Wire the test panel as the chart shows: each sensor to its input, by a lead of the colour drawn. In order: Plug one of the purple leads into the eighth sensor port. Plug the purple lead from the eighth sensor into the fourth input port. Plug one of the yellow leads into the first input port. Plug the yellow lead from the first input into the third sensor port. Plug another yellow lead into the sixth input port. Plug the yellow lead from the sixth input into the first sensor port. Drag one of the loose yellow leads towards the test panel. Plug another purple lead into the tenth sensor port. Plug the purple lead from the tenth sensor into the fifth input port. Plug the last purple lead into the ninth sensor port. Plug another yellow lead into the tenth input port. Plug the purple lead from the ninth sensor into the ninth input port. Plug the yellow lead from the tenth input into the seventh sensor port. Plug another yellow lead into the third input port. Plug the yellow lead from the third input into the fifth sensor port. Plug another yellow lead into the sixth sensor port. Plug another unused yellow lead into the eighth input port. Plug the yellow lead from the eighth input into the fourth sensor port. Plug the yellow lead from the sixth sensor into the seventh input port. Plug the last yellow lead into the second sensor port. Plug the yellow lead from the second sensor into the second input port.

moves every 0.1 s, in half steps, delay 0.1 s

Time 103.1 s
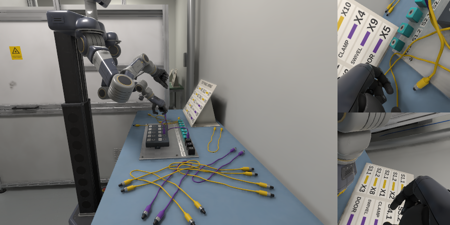C514 R492531545564577507507485599012t515528625i515566625m506544574r490540566l479539559e448520443 L480583564505597526402500520013t517473606i517433608m506457575r490460566l478461559e381547587

L499486499t500499500i500502499r500500499
L500468497497500500500t501495499i501505498m500500498r500500498l501500499
L503450487487504502500t500498499i500502499m500500499r500500499l501500500
L507444480478510504500t501494498i501505498m500500498r500500498l500500499
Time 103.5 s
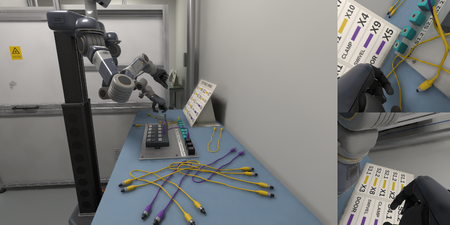C514 R492531545564577507507485599012t515528625i515566625m506544574r490540566l479539559e448520443 L480579563505597524402500520009t518470606i518436607m506457573r490460565l479461559e383548588

L510474474472512507500t500501500i500501500m500500501r500500501l500500501
L512512471469512508500t500502501i500498501
L509538478476508506500i499497502
L502544489487504502500
